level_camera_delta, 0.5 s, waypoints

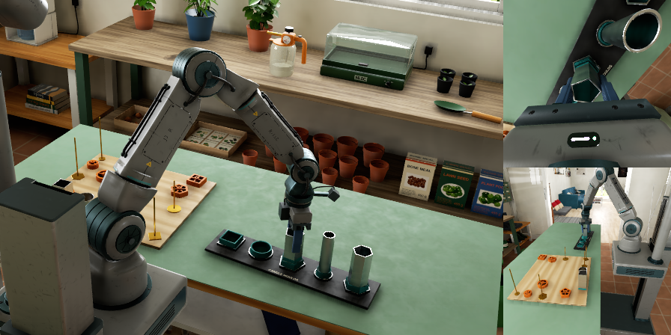R 168 960 1331, 0 100 -1, 16 -1 -99, 46. Base. Camera 1047, 3 49 87, 100 -6 0

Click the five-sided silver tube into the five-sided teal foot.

R500511500501501500490 B500500500
